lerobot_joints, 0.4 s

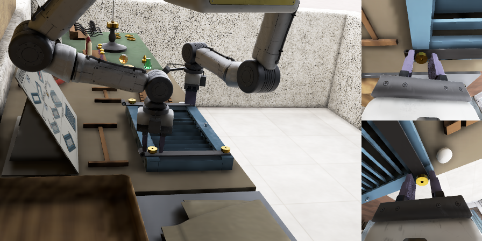R joints 1 -4 -1 93 -4 -94 127, 405 -202 863, 0 0 -100, 81 -59 0, 33. L joints 32 36 -119 123 13 -79 -100, 90 135 867, 1 0 -100, -52 -86 0, 33. Torso joints 558. Base. Camera -943 767 1412, 77 -53 -36, -54 -84 9
{"right_j1.pos": 1.2, "right_j2.pos": -4.3, "right_j3.pos": -0.6, "right_j4.pos": 93.1, "right_j5.pos": -4.3, "right_j6.pos": -94.4, "right_j7.pos": 126.6, "right_grip.pos": 36, "left_j1.pos": 31.6, "left_j2.pos": 35.5, "left_j3.pos": -118.9, "left_j4.pos": 123.0, "left_j5.pos": 12.7, "left_j6.pos": -78.6, "left_j7.pos": -100.0, "left_grip.pos": 36, "t1.pos": 557.7, "forward.pos": 0.0, "left.pos": 0.0, "turn_left.pos": 0.0}

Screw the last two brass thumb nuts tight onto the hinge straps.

{"right_j1.pos": 2.9, "right_j2.pos": 9.4, "right_j3.pos": -15.6, "right_j4.pos": 93.3, "right_j5.pos": 9.9, "right_j6.pos": -93.3, "right_j7.pos": 88.1, "right_grip.pos": 36, "left_j1.pos": 16.7, "left_j2.pos": 40.0, "left_j3.pos": -100.8, "left_j4.pos": 122.9, "left_j5.pos": 9.6, "left_j6.pos": -80.9, "left_j7.pos": -60.4, "left_grip.pos": 36, "t1.pos": 558.1, "forward.pos": 0.2, "left.pos": 0.0, "turn_left.pos": 0.0}
